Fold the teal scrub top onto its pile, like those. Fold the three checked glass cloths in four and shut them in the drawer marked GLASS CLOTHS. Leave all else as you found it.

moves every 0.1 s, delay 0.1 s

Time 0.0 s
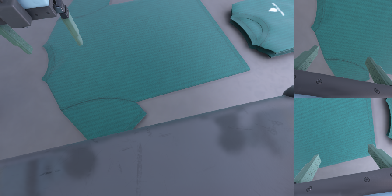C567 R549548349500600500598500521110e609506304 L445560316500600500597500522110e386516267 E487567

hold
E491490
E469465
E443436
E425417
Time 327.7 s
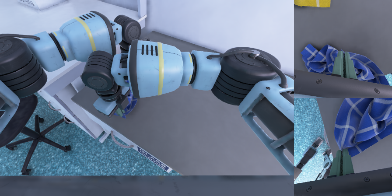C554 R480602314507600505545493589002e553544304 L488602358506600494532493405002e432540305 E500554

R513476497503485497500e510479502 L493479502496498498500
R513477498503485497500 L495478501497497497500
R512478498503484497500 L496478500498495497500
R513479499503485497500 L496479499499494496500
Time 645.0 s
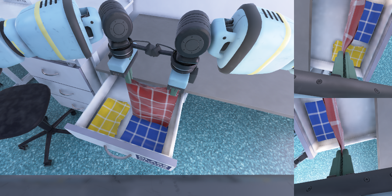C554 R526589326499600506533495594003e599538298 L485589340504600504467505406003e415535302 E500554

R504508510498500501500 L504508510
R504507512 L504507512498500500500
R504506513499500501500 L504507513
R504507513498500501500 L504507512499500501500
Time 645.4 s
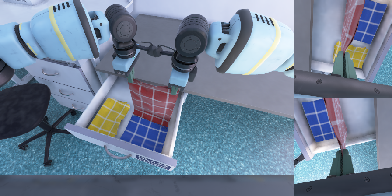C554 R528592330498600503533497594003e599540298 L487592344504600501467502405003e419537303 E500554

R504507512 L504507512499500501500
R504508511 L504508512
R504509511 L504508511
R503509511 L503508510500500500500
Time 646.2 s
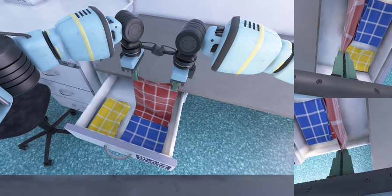C554 R531600340497600501533500595003e598544298 L490600354503600499468500405003e429541305 E500554

R504511509 L503511510
R503510510 L503511510
R503511509 L503511509
R503511509 L503511509
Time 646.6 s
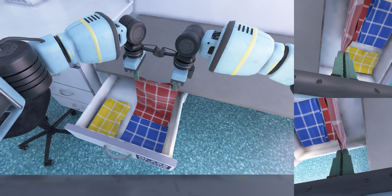C554 R533605345497600501533500595003e596546299 L492605359503600499468500405003e436545305 E500554

R502510508 L503510508
R501507505 L501506505500500501500
hold
L500500500
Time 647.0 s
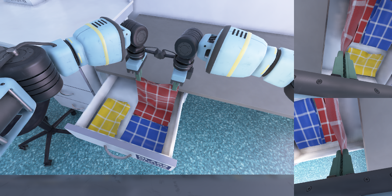C554 R534609347497600502533499595003e595548299 L493609362503600499467500405003e440546305 E500554

R501500500499500500500
R501500500
hold
hold
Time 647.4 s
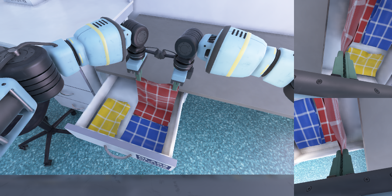C554 R534609347497600501533500595003e595548299 L493609362503600499468500405003e440546305 E500554

hold
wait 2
R501504505501501499500 L501504505501500499500
R503509509503501499500 L503509509502501499500
R503512510503500499500 L504511510502501499500
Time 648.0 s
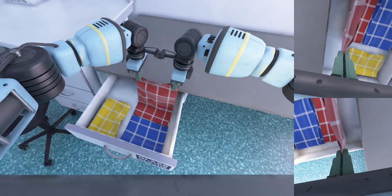C554 R534611349498600503533498594003e594549299 L493611364504600501467502406003e442548305 E500554

R504511510503500499500 L504511510503501499500
R503511510503501499500 L504511510503501499500
R502511509503501499500 L504512510503501499500
R502511509503500499500 L503512510503500499500
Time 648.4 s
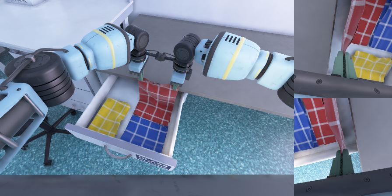C554 R536616354500600507534493594003e593551300 L495616368505600505466506406003e447550304 E500554

R503512509503500499500 L503512509503500499500
R503512509504501499500 L503511510504501499500
R503512508504501499500 L504512509504501499500
R503513508503501499500 L503513509503501499500
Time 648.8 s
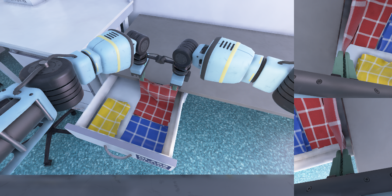C554 R537621358502599512534488593003e592553299 L496621372507599510466512407003e452553303 E500554

R502512507503500499500 L503512508503501499500
R501507504 L502506505
R500502501501500500500
L500500500
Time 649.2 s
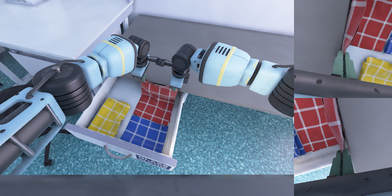C554 R538624359502599515534485593003e591555299 L497624375508599512465514407003e456555302 E500554

hold
Re500496501
R499501495 L498502495501500499500
R497503489501501500500 L496504490502500499500e465499505
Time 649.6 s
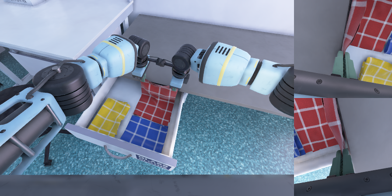C554 R537624359502599515534485593003e591554299 L497624374508599513465515407003e452555302 E500554

R496506488502501499500 L495507488502500499500
R497508490 L496508489501500499500
R498510491 L497510491
R498513492 L498513493
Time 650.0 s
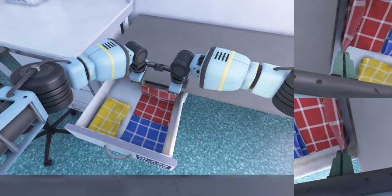C554 R536627354503598517535483592003e593555299 L495627370509598515466518408003e443555303 E500554

R497513493 L498514493
R497513493501500500500 L498513493501500499500
R497512492 L497511492
R497512491501501500500 L497511492501501500500
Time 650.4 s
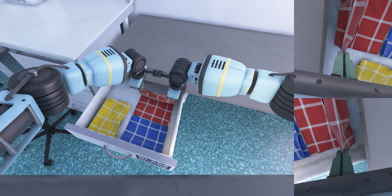C554 R535633350504598518535482592003e593559298 L494633366510598516466519408003e438559303 E500554

R497511491502500499500 L497511491501501500500
R497511490 L497511491501500500500
R497510490501500500500 L497511491501500499500
R497510490501501500500 L497510490501500499500
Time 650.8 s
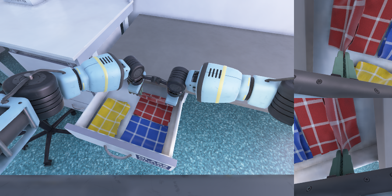C554 R533638346504598520535480592003e593562297 L493638362510598518465520408003e434561302 E500554

R497510490 L496510490501500499500
R496510490501500499500e498503500 L497510490e491501499
R496510490502500499500e498502500 L497511490502501500500
R497510491502500499500 L497510491503501499500
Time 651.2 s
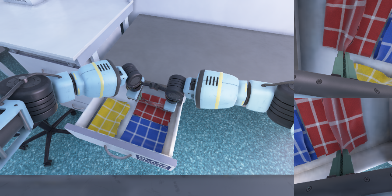C554 R532643342506597522535478591003e593563296 L491643358511597520465523409003e430562301 E500554

R497510490502500499500 L497510490502500499500
R497510490503500499500 L497509491502500499500
R497509490503500499500 L497509490503500499500
R496509490502500500500 L496510490503500499500
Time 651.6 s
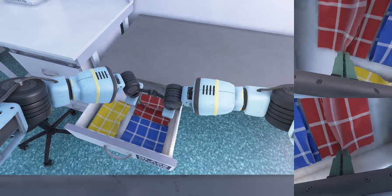C554 R531647338507596525535474590003e592566295 L490647353513596524466527410003e425564300 E500554

R496510490502501499500 L496510490502500499500
R497509490503500499500 L497509491502501499500
R498505493 L498505494
R499502498
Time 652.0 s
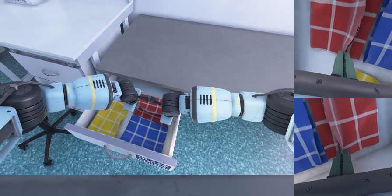C554 R529650334508596528535471589003e592568295 L489651350514595526465529411003e422566298 E500554

hold
hold
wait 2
R499500498501501499500 L500501498502499500500
R499501497502501499510 L499501496503499499510
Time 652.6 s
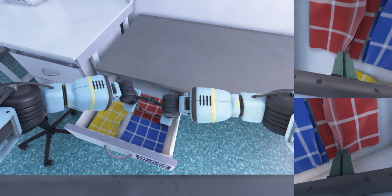C554 R529651334508595529535470589003e591569294 L489651350514595527465530411003e421567298 E500554

R499501496502500500506 L498501496501500499506
R499500498501500500511 L499500497500500500506
R500500499
R500500499500500500506 L500500499500500500512
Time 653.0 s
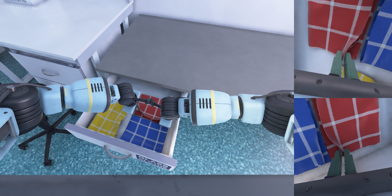C554 R529651333509595530535468588014e591570294 L488651348514595528466532411013e420567298 E500554

R499500498 L499500499
R499500498500500500504 L499500498500500500504
R499499497 L499500497
R499499497500500500503 L499499497500500500504
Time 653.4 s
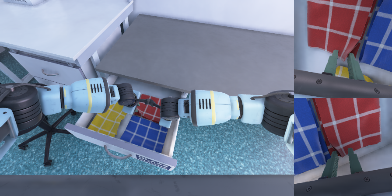C554 R528651332509595530535469588024e591570294 L488651347514595528466532411023e419567298 E500554

R499498497 L499498497
R499498496 L498497497
R499497496 L498497496
R499496496 L499496495
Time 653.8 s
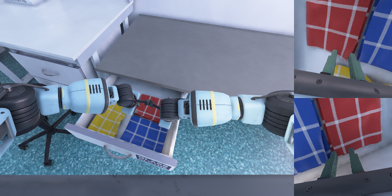C554 R528650330509595530535469588027e592570294 L487650346514595529466532411027e417566297 E500554

R498495495 L499495494
R498494494500500500503 L498494494500500500503
R498492495 L497492495
R498490495 L498490495
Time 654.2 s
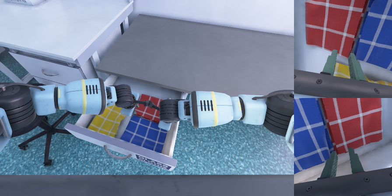C554 R527648328509595531535468588030e592569294 L486648343514595529466532411030e415565297 E500554

R498488495 L499488495
R499486495e501491503 L499486495
R499482495 L498482496
R499477495 L498477496500500500497e492485502
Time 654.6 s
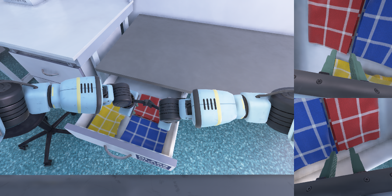C554 R526642326509595531535468588030e593565295 L486642341514595529466532411030e412562297 E500554

R500472495 L499471496e492481503
R500469495 L499468496500500500495e492481502
R502467495 L499466496
R506465495499499499507 L498467496499500500500
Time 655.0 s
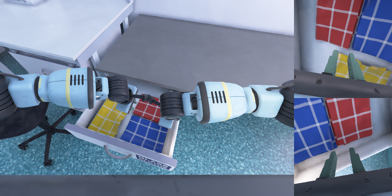C554 R526629323508595531535468588030e596559296 L485629339514595529466532412023e408553298 E500554

R509466494497498500500 L497472494497500502500
R511469494495496501505 L496477491496499503495
R514470493494495501500e517478496 L495479489496498502500
R517470492494495500506 L494480487495499502497
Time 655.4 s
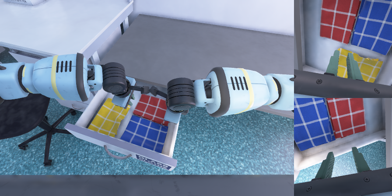C554 R530616321507596527532472590042e601553296 L484618337512596526466529410018e406548298 E500554

R521471491494495500500 L492482484495499503500
R524472490494496501506 L492484482495499503497
R527473488494496501500 L491487480495499503500e494488498
R529474487494495500506 L490489478495499502500
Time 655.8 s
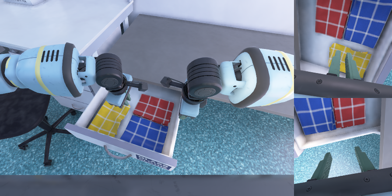C554 R538603317504598519526481595054e611544291 L481610330508598519467521408012e404544297 E500554

R532475486494495500500 L489493475495498502500
R531478486495496500500 L489496476496498503500
R520487492497498500500 L493498485
R507496497498499500500 L498499495499500501503
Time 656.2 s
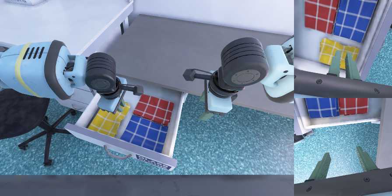C554 R552592311502599511519489598060e624539281 L476606320504599513468514406012e400541296 E500554

L499500500499500500500
L500500501499500500495
hold
hold
